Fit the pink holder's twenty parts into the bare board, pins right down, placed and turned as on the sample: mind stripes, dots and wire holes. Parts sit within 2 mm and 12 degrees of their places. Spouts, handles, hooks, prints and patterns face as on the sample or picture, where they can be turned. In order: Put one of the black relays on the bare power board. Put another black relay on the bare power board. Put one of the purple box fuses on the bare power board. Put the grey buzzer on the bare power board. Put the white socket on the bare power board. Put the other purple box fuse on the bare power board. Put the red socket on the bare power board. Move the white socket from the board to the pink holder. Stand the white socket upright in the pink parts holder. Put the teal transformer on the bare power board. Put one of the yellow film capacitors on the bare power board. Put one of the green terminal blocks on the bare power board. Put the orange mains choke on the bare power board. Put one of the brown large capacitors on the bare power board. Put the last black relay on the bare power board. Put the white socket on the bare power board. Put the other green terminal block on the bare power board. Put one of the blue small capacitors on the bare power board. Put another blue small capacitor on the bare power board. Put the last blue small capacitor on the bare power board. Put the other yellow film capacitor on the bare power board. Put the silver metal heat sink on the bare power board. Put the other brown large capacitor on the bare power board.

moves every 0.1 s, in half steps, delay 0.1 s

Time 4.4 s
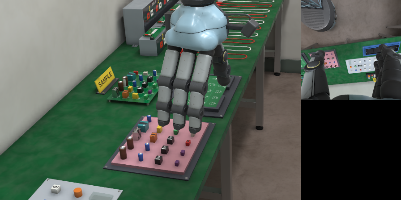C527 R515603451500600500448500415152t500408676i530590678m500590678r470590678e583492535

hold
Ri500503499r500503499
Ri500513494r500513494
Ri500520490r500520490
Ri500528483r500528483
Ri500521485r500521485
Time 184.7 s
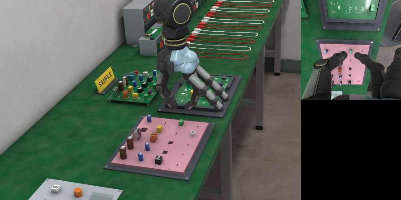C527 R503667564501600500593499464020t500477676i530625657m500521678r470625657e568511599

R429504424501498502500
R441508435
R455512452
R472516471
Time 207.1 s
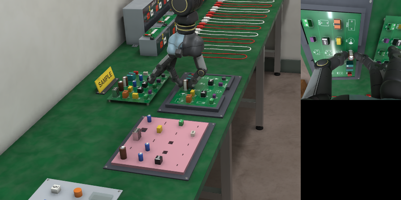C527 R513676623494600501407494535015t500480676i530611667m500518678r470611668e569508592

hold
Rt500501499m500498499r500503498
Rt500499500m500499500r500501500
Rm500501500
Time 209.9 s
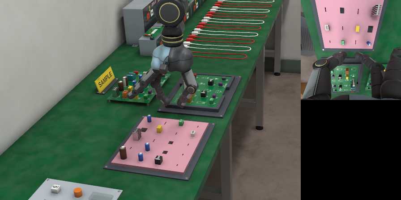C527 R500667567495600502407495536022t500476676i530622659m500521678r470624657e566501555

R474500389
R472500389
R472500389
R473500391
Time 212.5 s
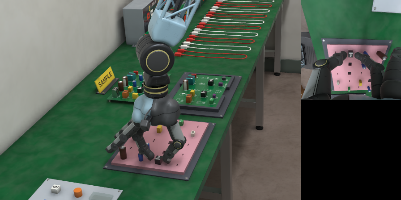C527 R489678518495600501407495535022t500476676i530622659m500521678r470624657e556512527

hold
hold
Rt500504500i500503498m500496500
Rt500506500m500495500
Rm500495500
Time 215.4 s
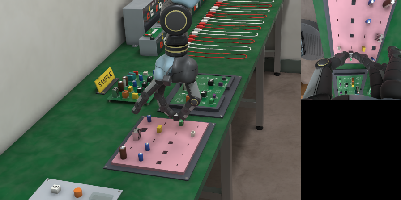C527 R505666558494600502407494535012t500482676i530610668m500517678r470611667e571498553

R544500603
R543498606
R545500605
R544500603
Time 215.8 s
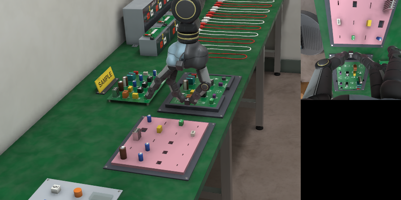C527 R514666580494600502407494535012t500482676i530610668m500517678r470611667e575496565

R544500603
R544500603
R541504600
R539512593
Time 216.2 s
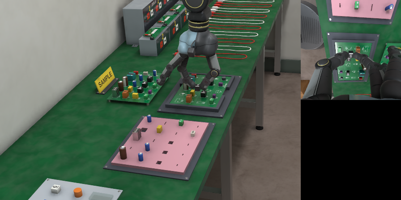C527 R524666602494600502407494535012t500482676i530610668m500517678r470611667e580496578

R531520576
R522528554
R512532532
R506532513
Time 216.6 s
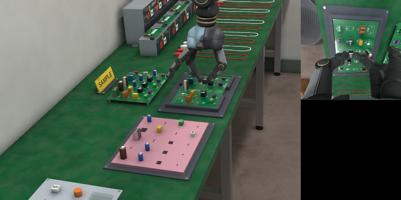C527 R529671616494600501407494535012t500482676i530610668m500517678r470611667e579499588

R501524504
R499514498
R499506498
hold
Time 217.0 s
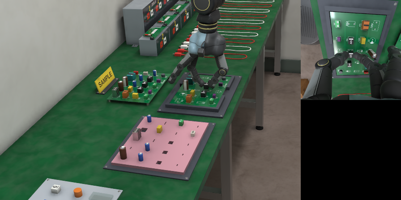C527 R530675617495600502407494535012t500482676i530610668m500517678r470611667e576502589

hold
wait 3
R501500502
R501502502499500498500
R501504502
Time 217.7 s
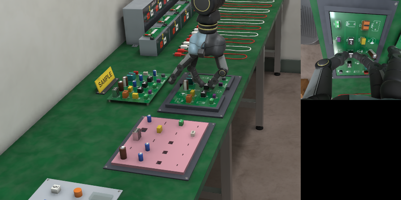C527 R530675617495600502407495535012t500482676i530610668m500517678r470611667e576502590

R500506500
R500506500
R500506500
R500504500
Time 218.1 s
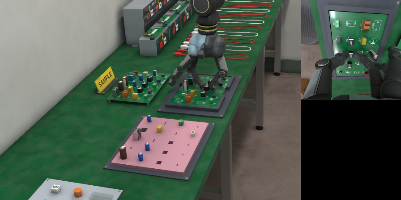C527 R530677617495600502407495535012t500482676i530610668m500517678r470611667e575503590

hold
hold
hold
Rt500502499m500497499
Rt500501500m500499500
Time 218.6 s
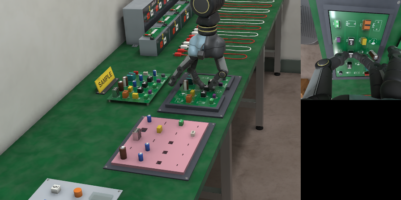C527 R530677617495600502407495535012t500482676i530610668m500517678r470611667e575503590

Rt500499500m500501500
Rt500499500
Rt500498500m500501500
Rm500501500
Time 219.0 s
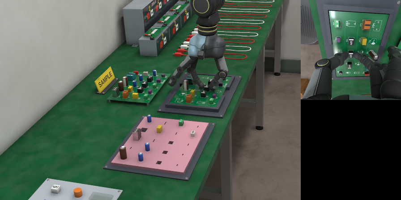C527 R530677617495600502407495535015t500480676i530610668m500518678r470611667e575503590

Rt500497500m500503500
Ri500503498m500502500r500502498
Ri500508494r500508494
Ri500511492r500510492
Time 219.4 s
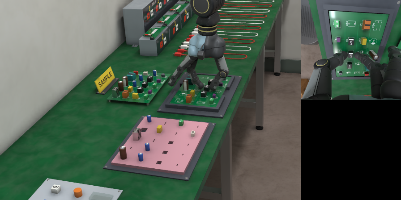C527 R530677617495600502407495535019t500478676i530613666m500520679r470614665e575503590

R500498500i500510493r500509493
R500492500t500500499i500506495r500506495
R500480500i500503497r500504497
R502464499i500503497
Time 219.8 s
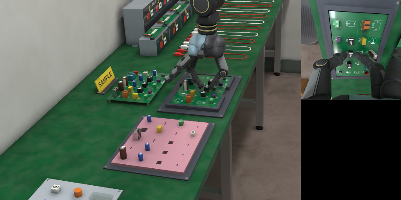C527 R530675617495600502407495535019t500478676i530621661m500520679r470623658e576502589

R502452499i500503497
R500450500
R500460500i500503497
R500474500i500503497
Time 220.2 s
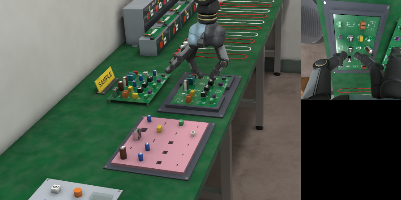C527 R530665617495600502407495535019t500477676i530620661m500520679r470624657e583496585

R500486500
Ri500503497
Ri500503497
Ri500506494
Ri500507494
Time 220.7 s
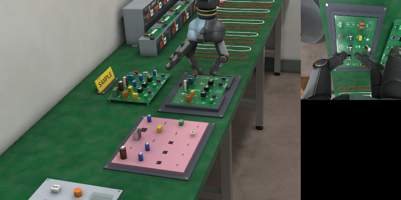C527 R530664617495600502407495535019t500477676i530618663m500520679r470624657e584495584

Rt500497502m500504501
Rt500481506i500504497m500520505
Rt500460507i500503497m500544505
Rt500442501m500554500
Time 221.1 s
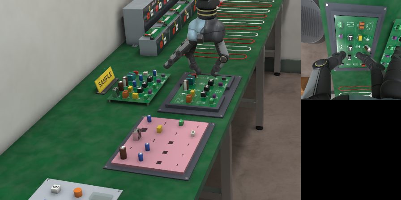C527 R530664617495600502407495535055t500462681i530623658m500540684r470624657e584495584

Rt500449496m500550495
Rt500466494m500531494
Rt500482495
Rt500489496
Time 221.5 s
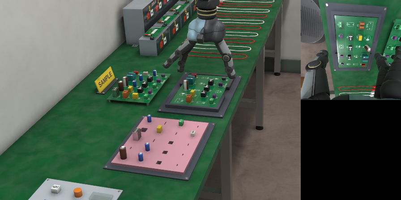C527 R530664617495600502407495535152t500412678i530625657m500589679r470624657e584495584

Rt500494497
R499500498t500501498m500497499
R499500496t500506499m500494499
R496500489t500509500m500491500
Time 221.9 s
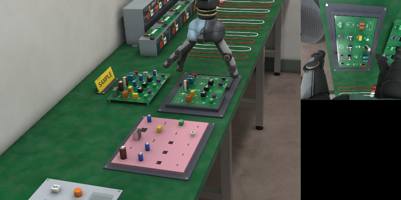C527 R530664617495600502407495535151t500411676i530625656m500586678r470624657e584495584

R494500475t500510500m500491500
R491500461t500510500m500490500
R488502449t500508500m500489500
R486502446t500507500m500489500
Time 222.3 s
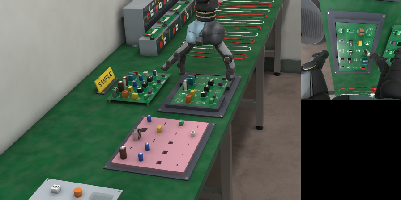C527 R528664610495600502407495535127t500423676i530625656m500573678r470624657e583495580

R485502442t500506500m500489500
R485502442t500506500m500489500
R485504442t500507499m500489499
R487504441t500508499m500489500
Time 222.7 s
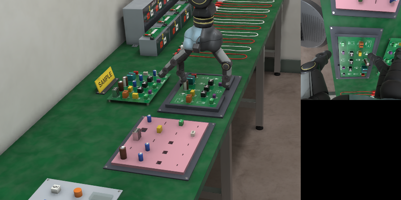C527 R525665597495600502407495535106t500430676i530625656m500560678r470624657e581494573

R487502441t500508499m500489500
R488502443t500509500m500489498
R486502444498500501500t500509500m500488492
R486502444t500510500m500488488
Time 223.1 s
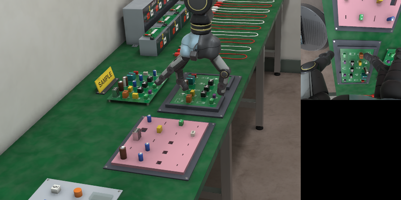C527 R522665585495600502407495535082t500439676i530625656m500545675r470624657e579494567

R485502442t500510500m500490485
R487502441t500509500m500491489
R485502442t500509495m500491494
R486502444t500510490m500490498
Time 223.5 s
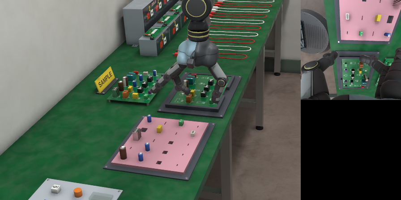C527 R519665573495600501407495535058t500450675i530625656m500532660r470624657e577495560

R485504442t500511486m500489500
R487504441t500511486m500489500
R485506442t500510491m500495500
R486512444t500508495m500496500
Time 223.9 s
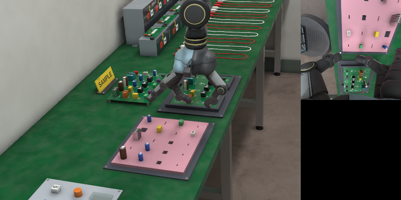C527 R516666561495600501407495535032t500465659i530625656m500520660r470624657e575496553

R486522446t500507499
R488534451t500506500
R490544463t500506501
R494544477t500506500
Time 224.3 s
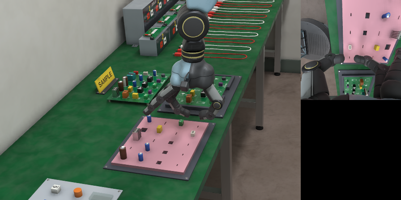C527 R514673551496600501407495535023t500472658i530625656m500518660r470624657e568500547

R498538488t500505500
R501528496t500505500
R500518500t500500499m500499500
R500508500t500501499i500496504m500497498r500497503
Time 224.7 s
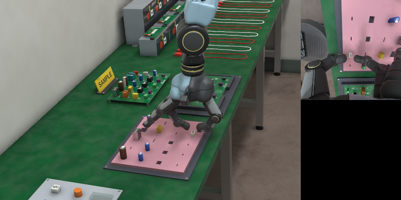C527 R513680549495600501407495535017t500477658i530625656m500518660r470624657e562504547

Rt500501500i500500501m500499500r500501500
Rt500501500
Rt500502500i500498501m500498500r500499501
Rt500500501i500501499m500501500r500501499
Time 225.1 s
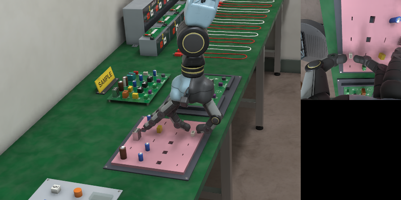C527 R513680549495600501407495535015t500478657i530623659m500517660r470624658e562504547

Rt500502500i500503497
Ri500505496
Ri500504496
Rt500501500
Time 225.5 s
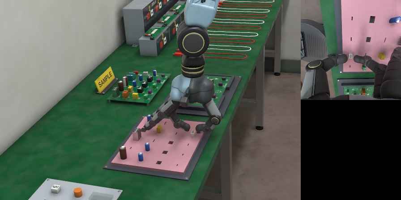C527 R513680549495600501407495535015t500479658i530623658m500518660r470623658e562504547

R501502502i500501499
R501504502
R499508503
R498514501500498500500
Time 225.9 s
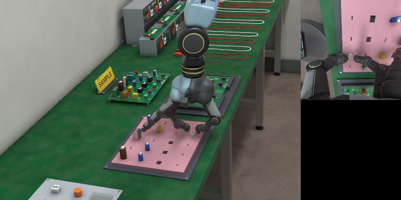C527 R513681549495600501407495535015t500480658i530625657m500518660r470623658e561505547

R500514500
R500512500r500502498
R501506502
hold
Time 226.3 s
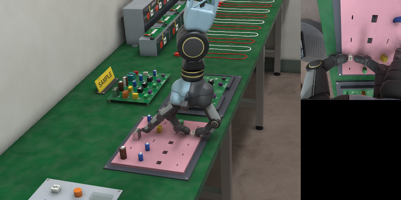C527 R513683549495600501406495535015t500480658i530625657m500518660r470623658e560506547

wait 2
Rt500502500m500499500r500502498
Rt500505500m500495500
hold
Rt500504500m500495500
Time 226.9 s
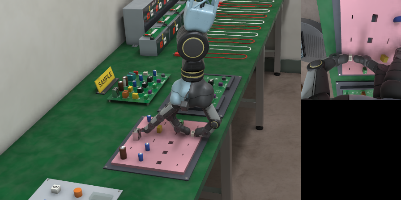C527 R513683549495600501406495535008t500483658i530625657m500515660r470622659e559506547

Rt500499500m500499500
Rt500500499i500497503m500498498r500501499
Ri500495505r500499501
Rt500502499m500498499r500498502
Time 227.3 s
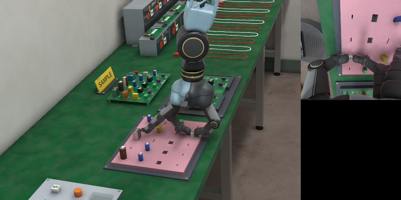C527 R513683549495600501406495535007t500483657i530623659m500514659r470621660e559506547

hold
Ri500498502r500498501
Ri500498502
Rt500501500r500498501
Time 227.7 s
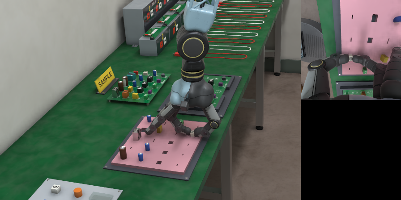C527 R513683549495600501406495535007t500483657i530619662m500514660r470618663e559506547

R500496500r500495503
R500490500
R502478499
R503466501
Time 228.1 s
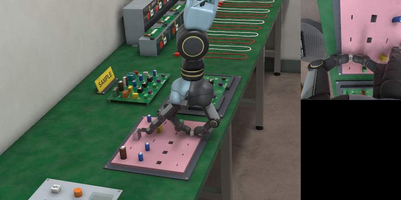C527 R513681549495600501406495535007t500483658i530618663m500514660r470613665e561505547

R502458508500504500500
R502458520500510500500
R508466544500522500500
R514476569500534500500
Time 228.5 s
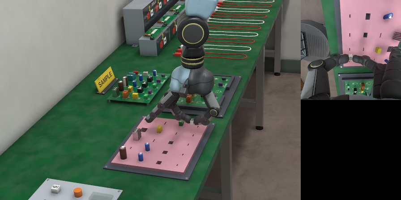C527 R514673552495600501408495539007t500483658i530618663m500514660r470613665e567501548

R517488591499544498500
R519496603501550497500
R519500610502554499500
R522500611500554500500
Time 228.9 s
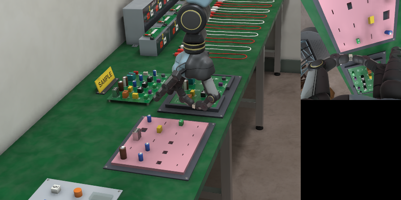C527 R517671572497600503426496567007t500483658i530618663m500514660r470613665e570498554

R522500611500554500500
R522500611502554499500
R521500609502554499500
R521500609502552499500
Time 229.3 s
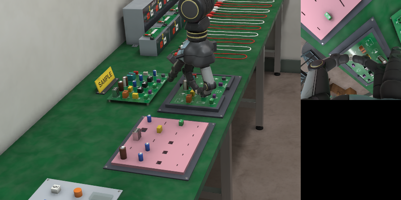C527 R522671597498600504462496593007t500483658i530618663m500514660r470613665e569500564

R522500611502552499500e485514530
R521500609502554499500e483516531
R521500609502554499500e483518533
R522502611500554500500e480522536
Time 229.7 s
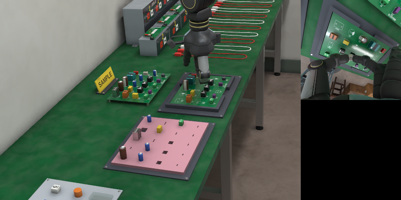C527 R526671621500600504501496600007t500483658i530618663m500514660r470613665e566503572

R520506605500550500500e479526538
R517514591502544499500
R514524569502532499500
R508532544502520499500
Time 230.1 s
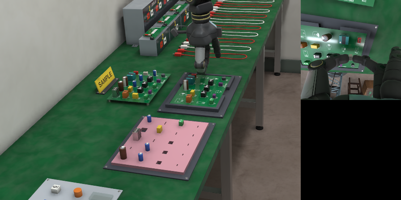C527 R530674640502600504532496595007t500483658i530618663m500514660r470613665e561509581

R505532522503510501500
R502528506
R500518500
R499512498500500500500
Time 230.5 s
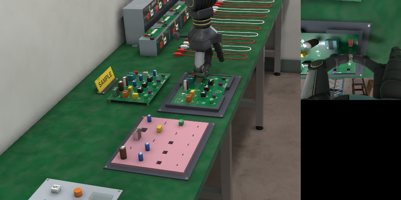C527 R531680643502600504536495593007t500483658i530618663m500514660r470613665e559513584

hold
hold
hold
hold
hold
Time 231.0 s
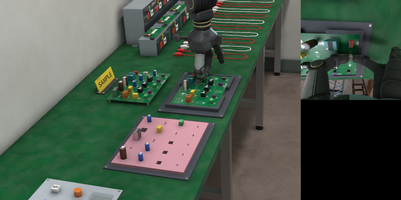C527 R531681643502600504536495593007t500483658i530618663m500514660r470613665e558513585

hold
R499502503
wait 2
R500502500
R500504500
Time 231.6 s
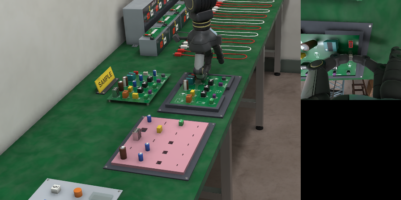C527 R530681643502600504536495593007t500483658i530618663m500514660r470613665e558514585

R500506500
R500506500
hold
R500502500
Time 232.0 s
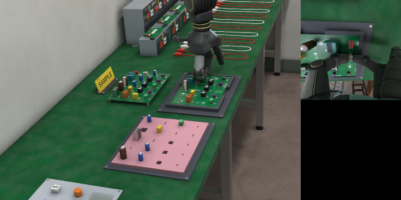C527 R530682643502600504536495593007t500483658i530618663m500514660r470613665e557515586

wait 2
Rm500499500
Rt500499500m500499500
Rm500501500
hold
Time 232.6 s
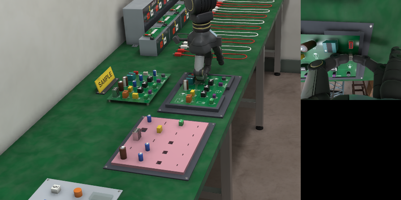C527 R530682643502600504536495593008t500483658i530618663m500514660r470613665e557515586

Rt500499500m500502500
Rt500498500
Rm500502500
Ri500503497r500505497
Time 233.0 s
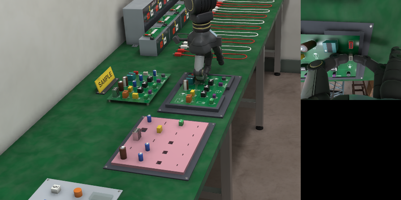C527 R530682643502600504536495593010t500482658i530618663m500516660r470613665e557515586

R500496500i500505496r500508495
R500488500i500505495m500501500r500508494
R500470500i500504496r500505495
R500450500r500503497
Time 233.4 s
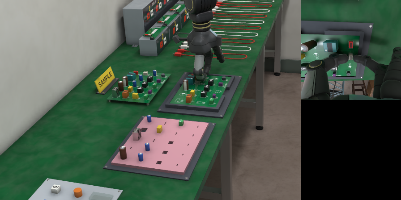C527 R530681643502600504536495593013t500481658i530622659m500517660r470621660e558513584

R502434499i500502498
R502430499
R500442500
R498462501r500505496
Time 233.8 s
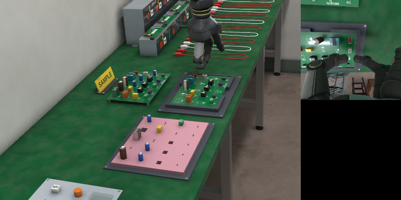C527 R530667643501600504536495593013t500481658i530624657m500517660r470621660e565506578

R498482501
hold
Rr500501499
hold
